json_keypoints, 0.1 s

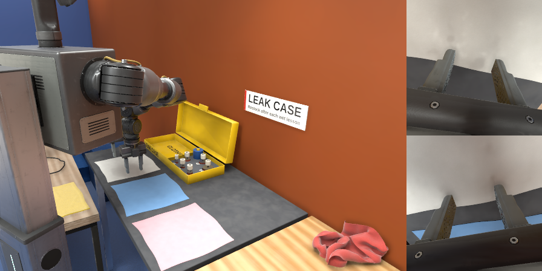R 395 67 830, 0 0 -100, 89 -45 0, 52. L 484 255 831, 0 0 -100, -90 45 0, 50. Base. Camera -450 -830 1427, 80 50 -34, 53 -85 1
{"right": {"points": [395.5, 67.6, 950.0, 362.9, 83.4, 830.0, 427.5, 51.1, 830.0]}, "left": {"points": [484.9, 254.9, 950.5, 453.1, 270.3, 830.6, 515.7, 239.2, 830.4]}, "base": [0.0, 0.0, 0.000]}

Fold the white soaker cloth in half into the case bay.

{"right": {"points": [395.3, 67.9, 935.9, 363.0, 84.0, 815.9, 427.7, 51.7, 815.9]}, "left": {"points": [484.6, 255.2, 936.8, 453.3, 270.7, 816.8, 515.8, 239.5, 816.8]}}
